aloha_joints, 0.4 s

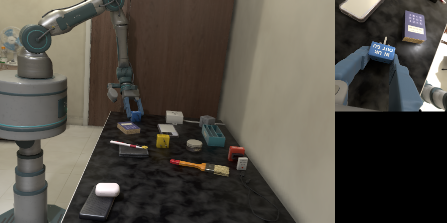R joints -27 53 118 -74 41 -12, 485 53 845, 23 -60 -77, -94 -35 -1, 49. Torso joints 266. Base. Camera 540 -1467 1309, 8 96 -27, 99 -6 10
[-0.467, 0.930, 2.064, -1.299, 0.718, -0.209, 0.55, 0.266, 0.000, 0.000, 0.000]

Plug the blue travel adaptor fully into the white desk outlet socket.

[-0.384, 0.758, 2.098, -1.082, 0.570, -0.481, 0.44, 0.266, 0.000, 0.000, 0.000]
